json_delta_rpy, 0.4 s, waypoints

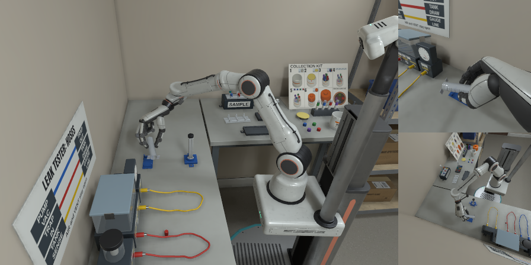R 683 -165 98, -1 48 -87, 95 27 14, 24, tips 21 47 175, 34 92 178, 9 93 177, -14 60 80, -31 59 72. Base. Camera 457 884 863, 0 -84 -55, -100 -2 2

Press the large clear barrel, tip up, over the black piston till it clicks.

{"arm": {"position": {"x": -28.0, "y": -2.3, "z": 39.4}, "rotation": {"roll": -10.5, "pitch": -10.3, "yaw": 11.1}, "grip": 0.06, "thumb": {"thumb_x": 4.5, "thumb_y": 33.0, "thumb_z": -13.0}, "index": {"index_x": -3.2, "index_y": -19.0, "index_z": -6.5}, "middle": {"middle_x": -0.3, "middle_y": -15.1, "middle_z": -5.6}, "ring": {"ring_x": -0.2, "ring_y": 0.2, "ring_z": -0.1}, "little": {"little_x": 0.7, "little_y": -0.3, "little_z": 0.3}}, "base": {"forward": -0.1, "left": 0.0, "turn_left": 0.0}}
